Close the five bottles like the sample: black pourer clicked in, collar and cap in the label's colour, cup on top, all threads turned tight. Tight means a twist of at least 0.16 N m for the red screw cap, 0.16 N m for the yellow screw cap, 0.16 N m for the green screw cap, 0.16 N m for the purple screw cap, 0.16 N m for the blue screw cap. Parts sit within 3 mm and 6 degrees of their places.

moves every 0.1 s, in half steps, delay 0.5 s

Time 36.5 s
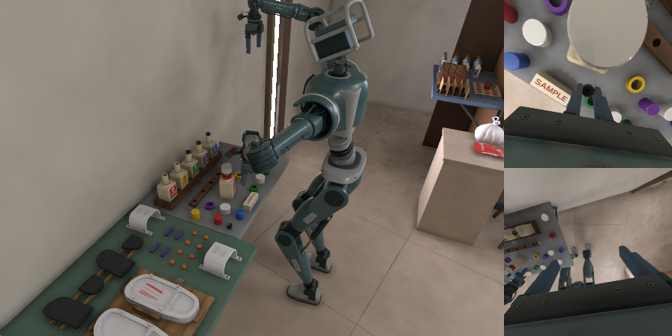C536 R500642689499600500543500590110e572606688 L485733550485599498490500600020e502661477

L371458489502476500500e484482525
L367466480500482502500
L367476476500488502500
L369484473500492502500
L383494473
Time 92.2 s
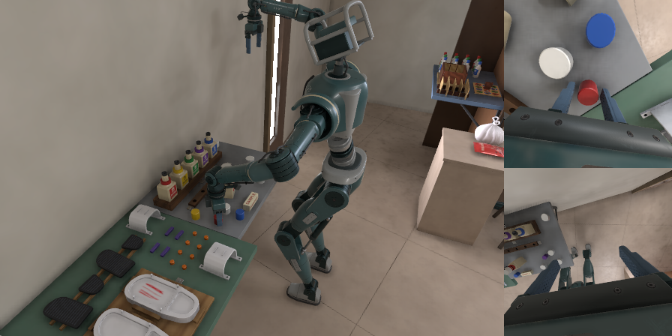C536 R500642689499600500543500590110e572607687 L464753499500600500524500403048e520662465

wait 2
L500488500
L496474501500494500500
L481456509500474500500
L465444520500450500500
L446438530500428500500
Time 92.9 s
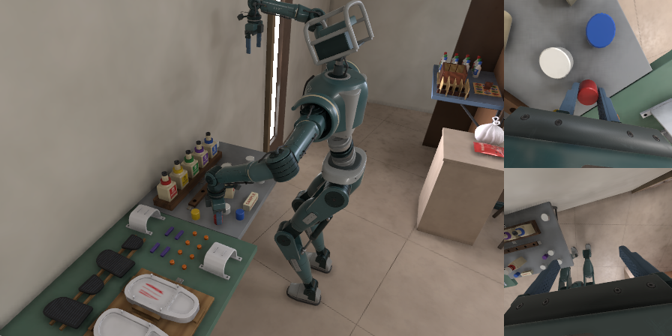C536 R500643689499600500543500590110e572607687 L464753499500600500524500403033e520662465

L435440536500416500500
L433444536500410500500
L433446536500408500500
L435446536500408500500
L433444536500406500500e445490541
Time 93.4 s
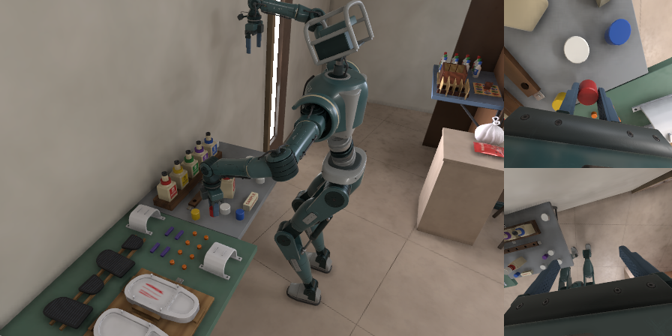C536 R500642689499600500543500590110e572607687 L457741503499600500556501417033e518662466

Re500496500 L429442537500406500500e444484547
L427442539500408500500e444484555
L420438545500412500500e437482568
L414440547500420500500
L416454545500438502500
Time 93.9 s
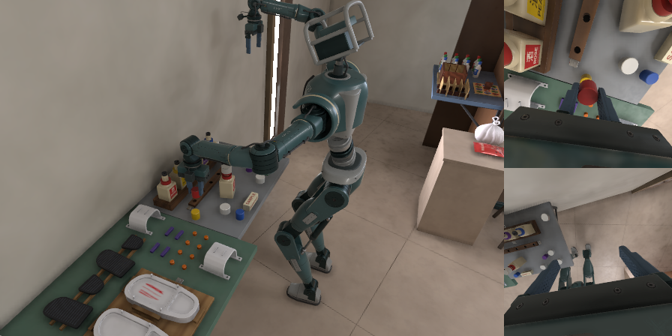C536 R499642689499600500543500590110e572607687 L439725513500600500599500489033e503661476

L427474539500460502500
L447488526498478502500
L468498515498488500500
L485506506
L496510503
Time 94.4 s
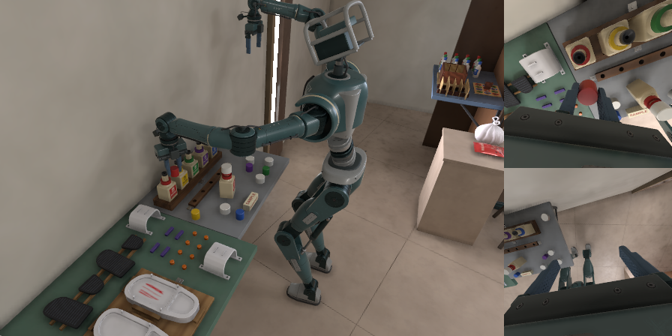C536 R499643689499600500543500590110e572607687 L415709526500600501578499563033e486656496

L500510498
L500506498
L500504500
hold
L500502500
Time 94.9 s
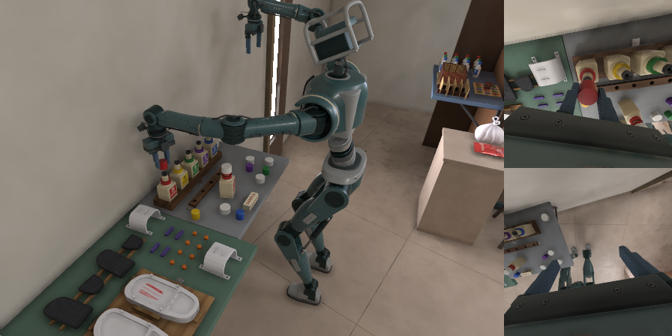C536 R499643689499600500543500590110e572607687 L409709530500600500572500569033e481656507

hold
hold
hold
L500502500
L500506498
L500510498
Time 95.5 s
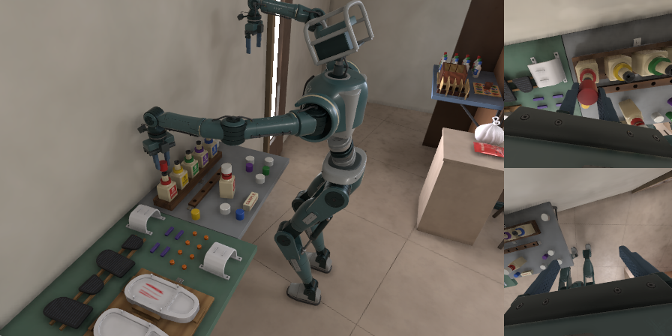C536 R499643689499600500543500590110e572607687 L409710530500600501572500569033e481656507

L500512498
L500512500
L500512500
L500512500
L500512500
L500510500
L502510500
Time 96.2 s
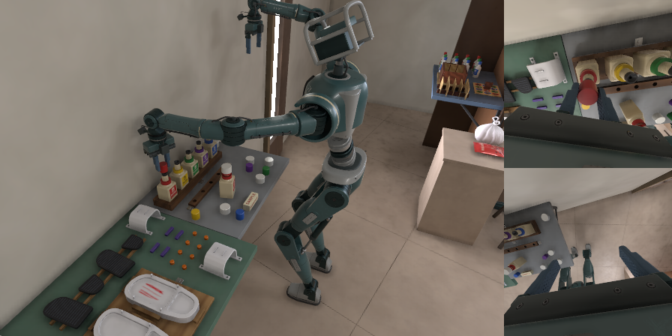C536 R500643689499600500543500590110e572607687 L409712530500600500572500569033e481658507

L502512500
L500512500
L498512500
L500512502
L500500500
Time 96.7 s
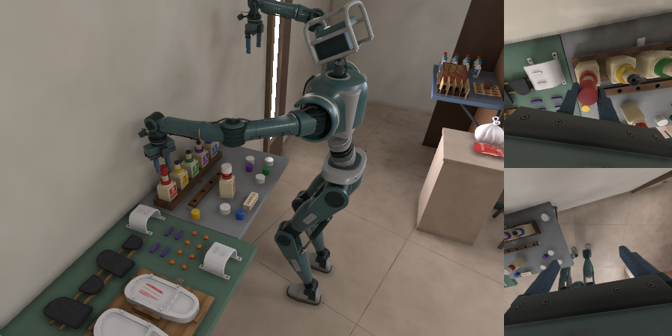C536 R499643689499600500543500590110e572607687 L409715530500600500572500569033e481659507

hold
hold
hold
hold
hold
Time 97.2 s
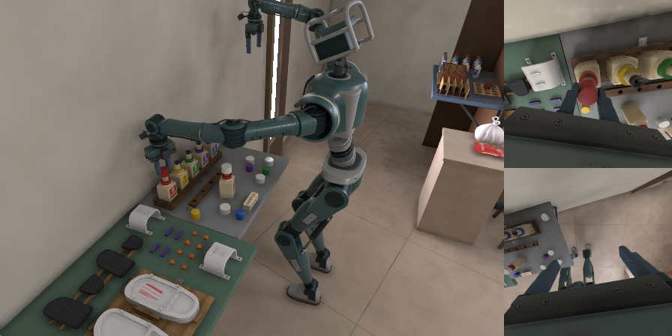C536 R500642689499600500543500590110e572607687 L409717529499600501572500569033e481660507

L498472500502500502500
L498446502
L500460502
hold
hold
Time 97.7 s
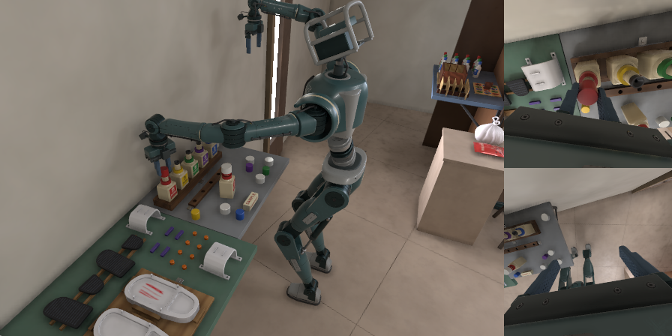C536 R500642689499600500543500590110e572607687 L409717529500600500572500569033e481659507

hold
hold
hold
hold
L500504500
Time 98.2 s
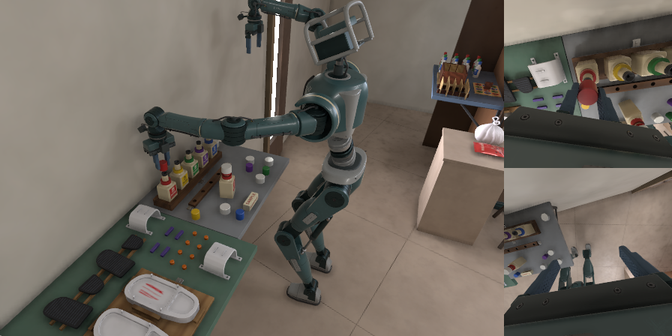C536 R499643689499600500543500590110e572607687 L409710530499600501572500569033e481657506

L500508500
L500510500498498498500
L500512500
L502512500500500500500
L502512500
L500510500
L498510500
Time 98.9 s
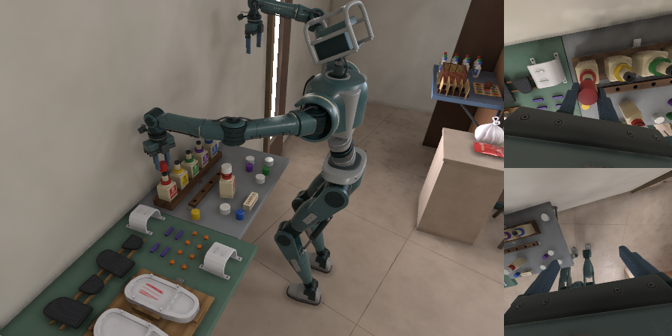C536 R500642689499600500543500590110e572607687 L409711530499600501572500569033e481657507

L500510500
L500512500
L500512500
L500512500
L500510500
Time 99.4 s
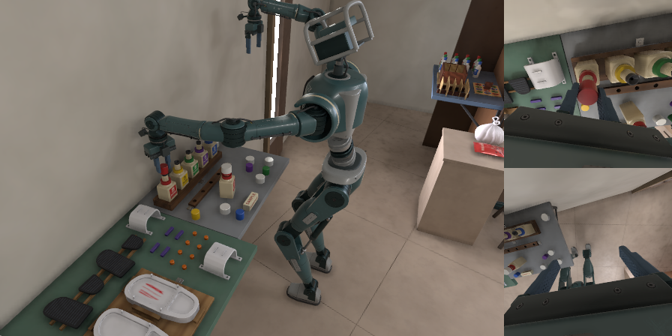C536 R500642689499600500543500590110e572607687 L409714530499600501572500570033e481659507

L500510500
L500512500
L500512500
L500512500
L500512500
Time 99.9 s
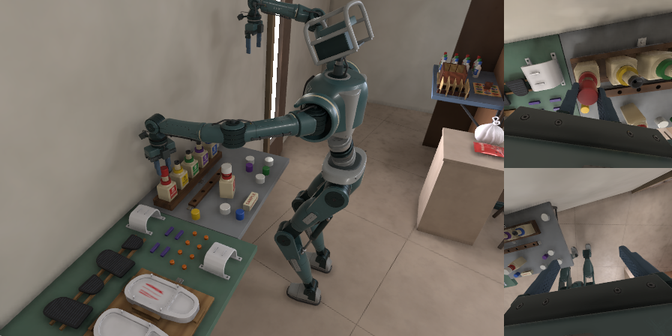C536 R499643689499600500543500590110e572607687 L409718530500600501572500570033e481660507

L500500500500500500500
hold
hold
hold
hold
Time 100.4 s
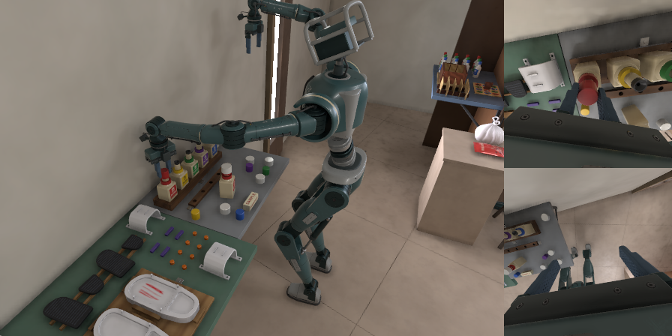C536 R500642689499600500543501590110e572607687 L409720530499600500572500570033e481661507

hold
L502502500502548500500
L502504500500594500500
L502506500500610500500
L502506500500610500500
L502506500500614500500
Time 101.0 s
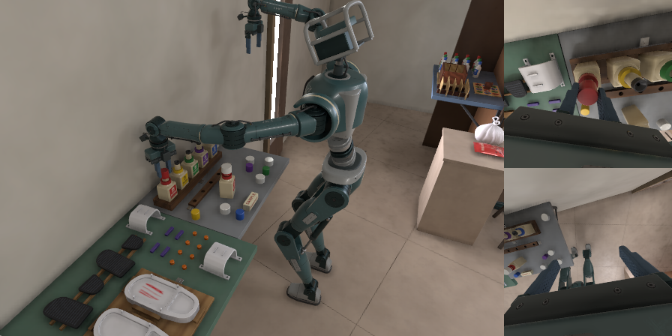C536 R500643689499600500543500590110e572607687 L409720530499600500572500570033e481661507

L502506498500614500500
L502506498500614500500
L502504498500612500500
L500506498500614500500
L500506498500612500500
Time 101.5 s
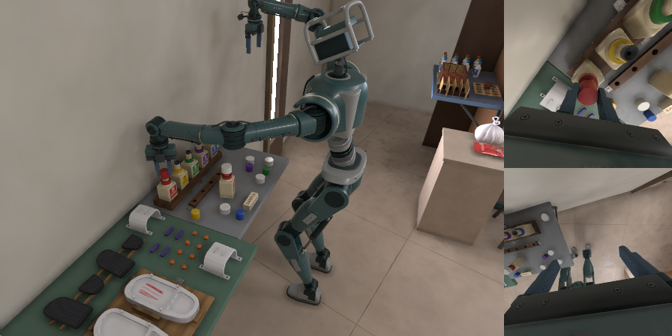C536 R500642689499600500543500590110e572607687 L409720530500600501600501491033e481661507

L500504498500614500500
L500504498500612500500
L500504498500612502500
L500504498500614502500
L498506498500612500500
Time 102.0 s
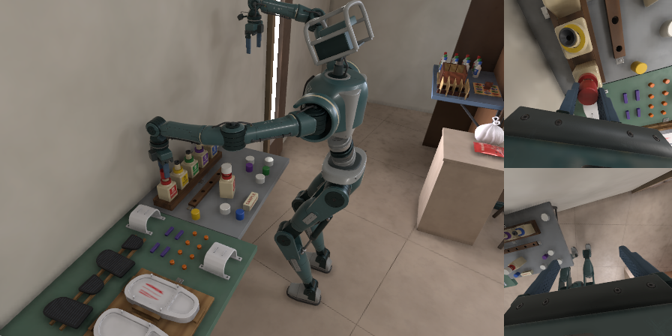C536 R500642689499600500543500590110e572607687 L410720530500600500540500408033e481662507

L498506498500614500500e498496502
L498504498500612502500
L498504498500612502500
L498506498500612500500
L498506498500614500500
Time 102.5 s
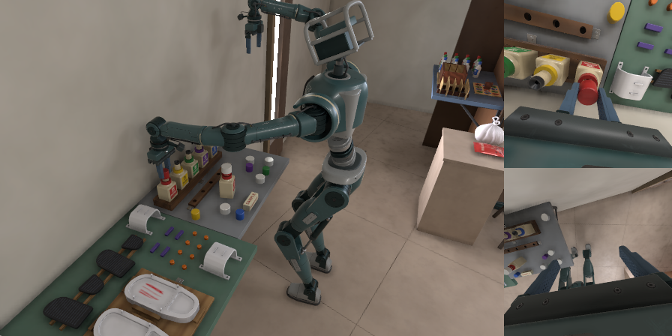C536 R500642689499600500543500590110e572607687 L410720529500600500431500427033e481662507

L498504500500614502500
L498504500500614502500
L498506500500612500500
L498506500500614500500
L498504500500614500500
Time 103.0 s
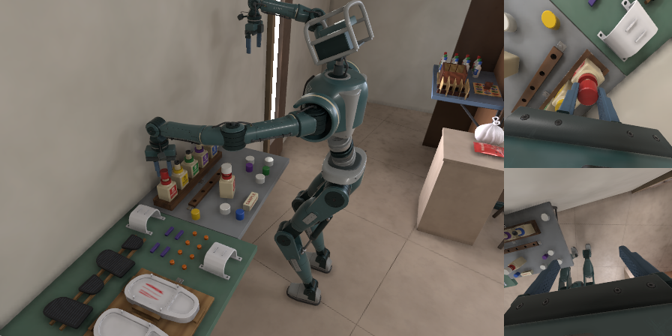C536 R500642689499600500543500590110e572607687 L409720529500600500401500513033e481662507

L498504500500604500500
L498504500502568500500
hold
hold
L500504500
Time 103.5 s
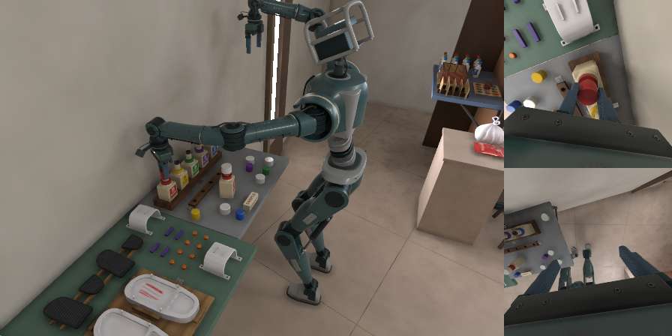C536 R500642689499600500543500590110e572607687 L409720529500600500463500593033e481662507

hold
hold
L500500500500500500500
hold
hold
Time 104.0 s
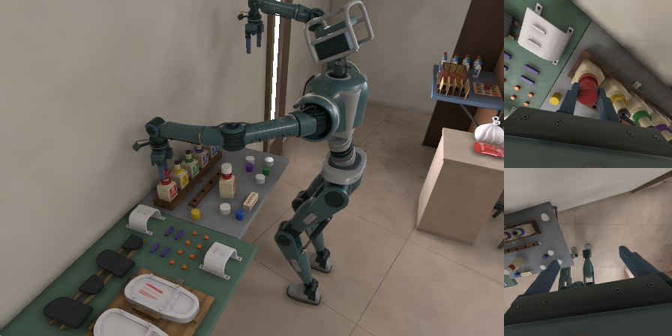C536 R500642689499600500543500590110e572607687 L409720530500600500503500600033e481663507

hold
L500502500500498500511
L500504500502490500500
L498504498502452500500
L500502498500410500500
L500500500500390500500
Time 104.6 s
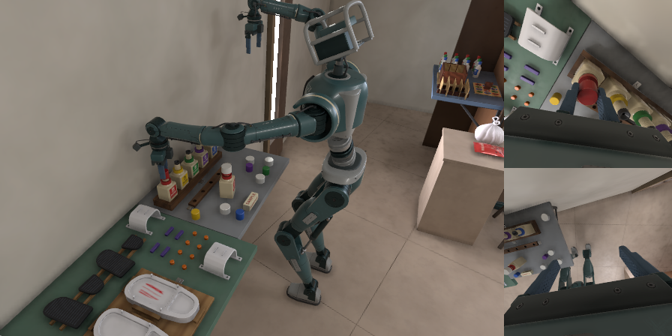C536 R500642689499600500543500590110e572607687 L409720530500600500503500600033e481662507

L500500498500386500500
L502500498500386500500
L502500500500386500500
L502500500500386500500
L502500500500388500500
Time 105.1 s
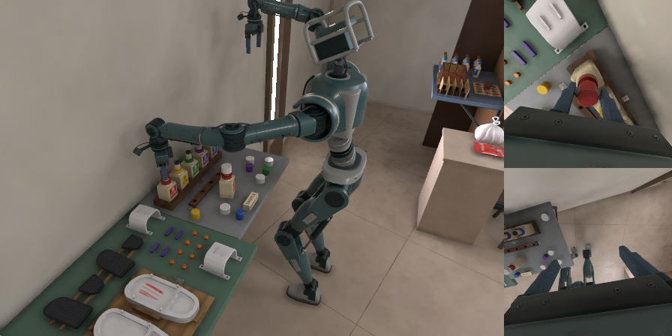C536 R500642689499600500543500590110e572607687 L409721529499600501439499579044e481663507

L502500500500388500500
L500500500500384500500
L500502500500386500500
L502502502500386500500
L502500502502386500500e500496498
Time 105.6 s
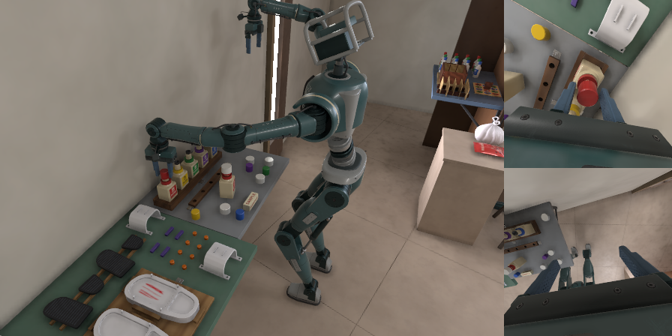C536 R500643689499600500543500590110e572607687 L409721529499600500400499496044e481663506

L500500500502386500500
L500500500500386500500
L501500504500388498500
L500500502500388498500
L500500502500386500500
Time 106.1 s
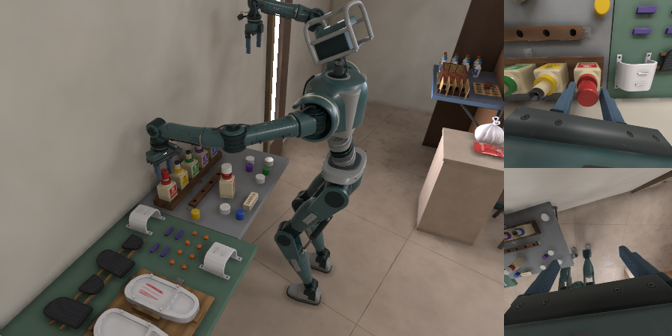C536 R499642689499600500543500590110e572607687 L410721529500600500457500410044e481663506

L498500500500386500500
L498500500500386500500
L498500500500386500500
L500500500500386500500e500496498
L500500500502384500500
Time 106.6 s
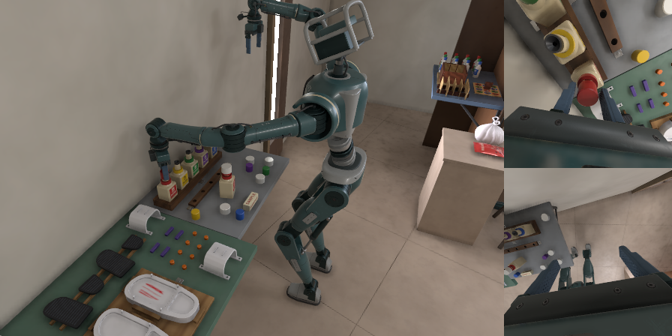C536 R500643689499600500543500590110e572607687 L410721530500600501567500425044e481663507

L498500500502386500500
L498502500500386498500
L500500500500396498460
L500500500500434500460
L500500498500476500460
